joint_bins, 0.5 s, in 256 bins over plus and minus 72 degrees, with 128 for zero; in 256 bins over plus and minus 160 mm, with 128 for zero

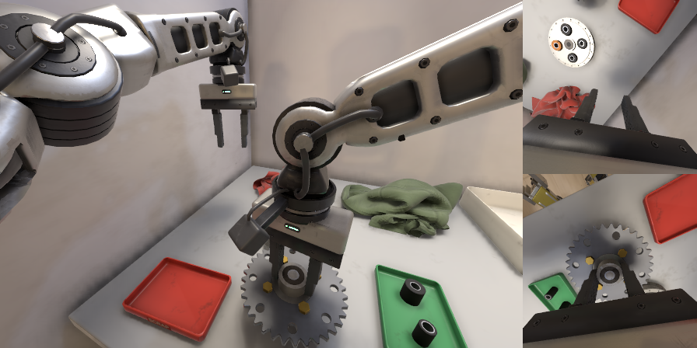R joints 142 15 -121 115 -45 64 -78, 324 -33 84, 0 0 -100, 47 88 0, 40. L joints 124 -4 -131 25 -39 105 -157, 561 92 216, 0 0 -100, 0 100 0, 43. Torso joints 229. Base. Camera 132 4 335, 91 4 -42, 5 -100 0

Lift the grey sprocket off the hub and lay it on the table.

123 125 123 132 121 118 133 70 128 128 128 128 128 128 128 101 128 128 128 128
